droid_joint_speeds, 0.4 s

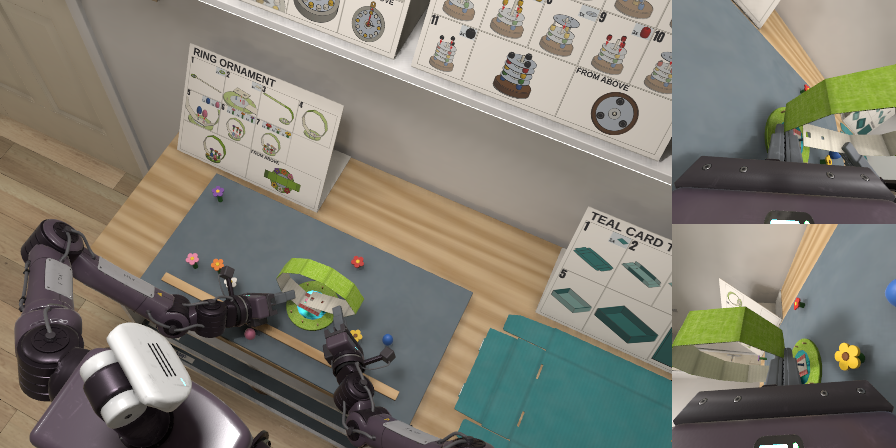R joints 65 51 -129 109 46 -17 -48, 496 -80 885, 78 57 -27, 0 -42 -91, 1. L joints 63 45 -123 107 33 -32 -60, 497 50 844, 76 -47 -46, -1 -71 71, 1. Torso joints 756. Base. Camera -43 -370 2398, 43 23 -87, 46 -89 -1

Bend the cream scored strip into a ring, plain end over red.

[-0.08, -0.04, 0.07, -0.04, 0.01, -0.02, -0.03, 1.00, 0.00, 0.00, 0.00, 0.00, 0.00, 0.00, 0.00, 1.00, -0.002, 0.000, 0.000, 0.000]
